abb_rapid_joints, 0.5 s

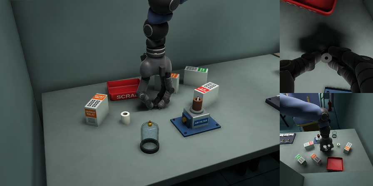R joints 117 10 -117 109 -61 18 -72, 660 79 23, 0 -1 -100, -19 -98 1, 12, tips 0 -21 176, 15 13 178, -15 14 178. Torso joints 575. Camera 85 581 482, 70 -53 -48, -61 -79 -1
MoveAbsJ [116.7,10.1,-117.2,109.4,-61.2,17.7,-71.7], vmax, fine, tool0;
g_MoveTo 12.2;
Set_thumb [0.0,-21.0,175.7];
Set_index [15.2,12.9,177.5];
Set_middle [-15.2,14.4,178.1];
Set_torso [574.8];

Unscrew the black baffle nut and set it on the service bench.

MoveAbsJ [116.8,10.3,-117.2,109.5,-61.3,17.8,-71.7], vmax, fine, tool0;
g_MoveTo 15.9;
Set_thumb [0.0,-23.6,176.0];
Set_index [15.2,15.1,177.8];
Set_middle [-15.2,16.6,178.1];
